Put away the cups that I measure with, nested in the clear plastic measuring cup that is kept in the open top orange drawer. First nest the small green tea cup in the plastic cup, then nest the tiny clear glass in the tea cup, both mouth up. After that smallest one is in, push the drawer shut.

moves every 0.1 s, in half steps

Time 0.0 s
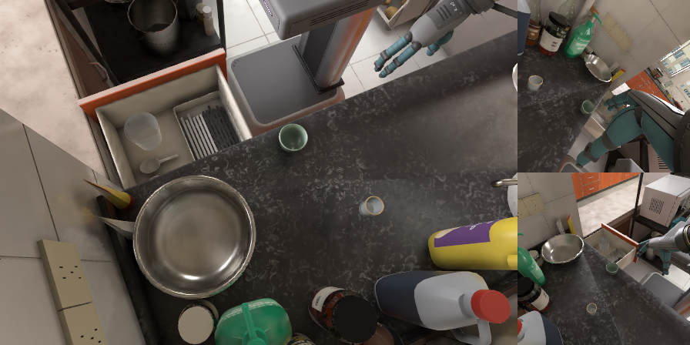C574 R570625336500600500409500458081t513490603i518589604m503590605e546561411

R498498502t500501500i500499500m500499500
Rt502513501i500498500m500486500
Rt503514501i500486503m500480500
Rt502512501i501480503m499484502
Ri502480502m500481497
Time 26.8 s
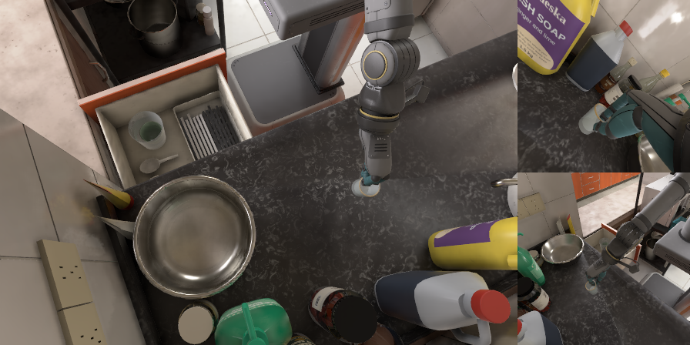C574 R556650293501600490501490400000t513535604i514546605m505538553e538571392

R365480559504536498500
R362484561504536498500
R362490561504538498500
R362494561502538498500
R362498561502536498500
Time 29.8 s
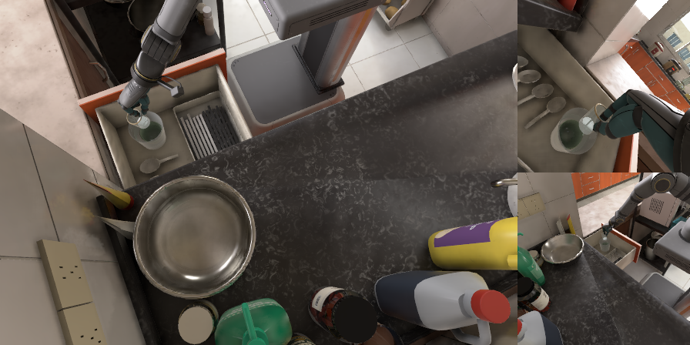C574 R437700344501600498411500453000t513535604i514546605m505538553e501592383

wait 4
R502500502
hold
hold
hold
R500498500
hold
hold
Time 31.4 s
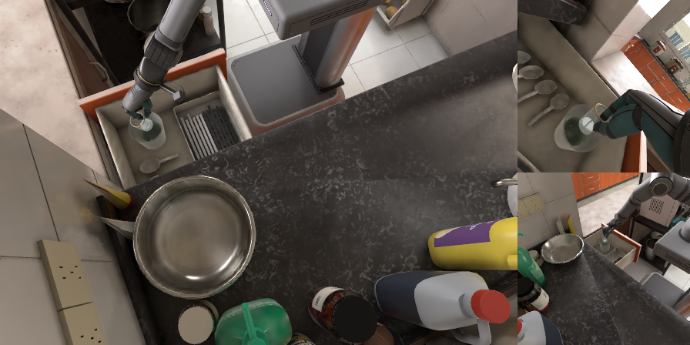C574 R438704343502600499412501453000t513535604i514546605m505538553e501596382

R500570502
R500568502
R500564502
R500554502
R500546502
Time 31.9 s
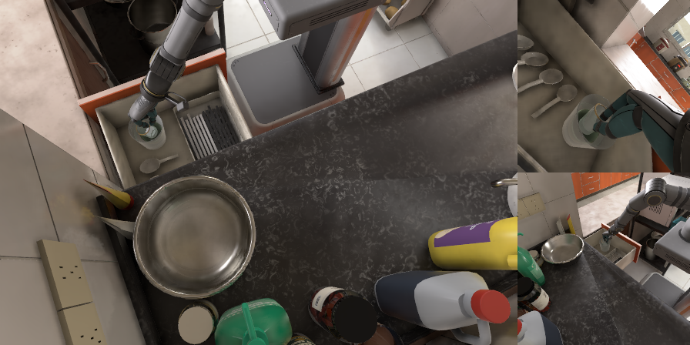C574 R438718343503600499411502453000t513535604i514546605m505538553e499607379

R500536502
R500528500
R500518500
hold
hold
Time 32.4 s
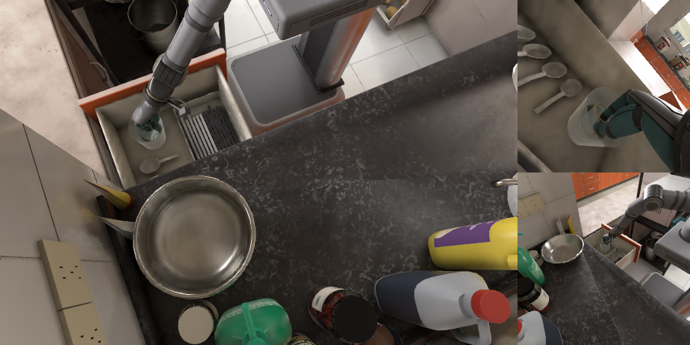C574 R438723343502600499412502453000t513535604i514546605m505538553e499612378

hold
hold
Rt500499500i500502500
Rt500499500
Rt500501500i500502500
Rt500501500i499502500
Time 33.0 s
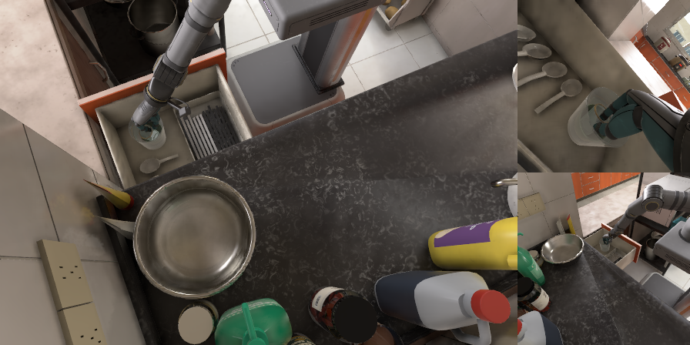C574 R438724343502600499412502453000t513533604i514548605m505538553e499612378

hold
Ri499502500
Ri500502500
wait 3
R500488502
R500476502
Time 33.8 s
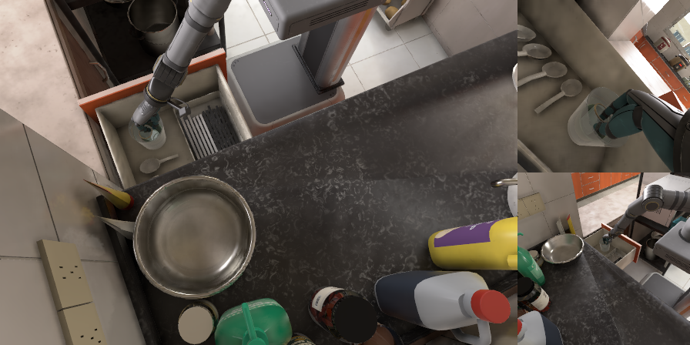C574 R438723343502600499412502453000t512534605i513551605m505538553e499612378

R502466502
R502460502
R502450502
R500438502
R498422502i501501500
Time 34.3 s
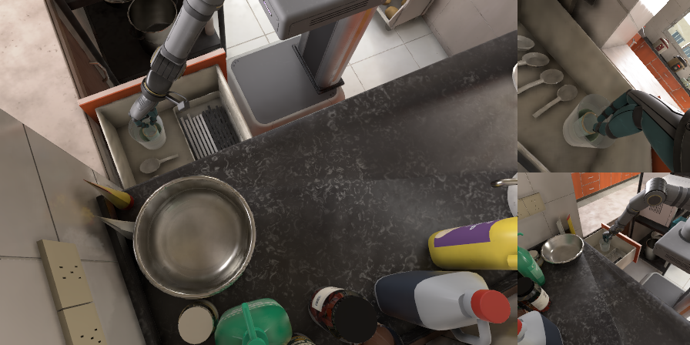C574 R438715344502600499412501453000t513534605i513551605m505538553e500604379

R496412500i501502500
R496412500
R498422502i501501500
R498446502
Ri501500500
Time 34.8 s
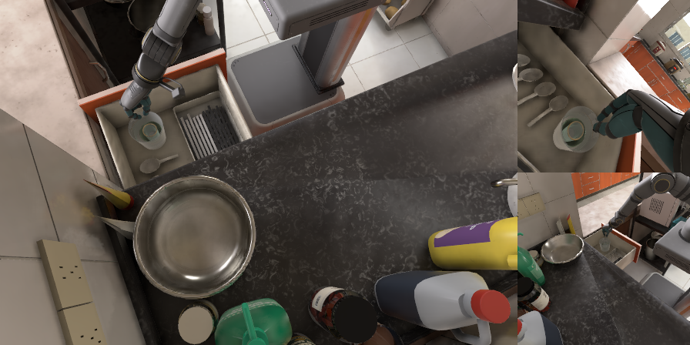C574 R438700344502600499412501453000t513534604i515552605m505538553e501592384

Ri501500500
Ri501500500
Ri501500500
R500498502i501500500
R500496504t500493500i498499500m500499507
R503480514498498506500
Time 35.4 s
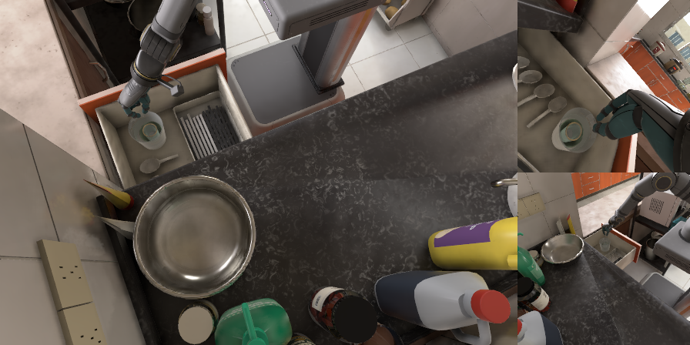C574 R438698344502600499412501453000t513532605i515552605m505537557e501590384

R506464527493494513500m500500506e541476493
R510450547488490523500i498500500m500500504
R515444563481488531500
R516452576479488534500
R515464580477486538500
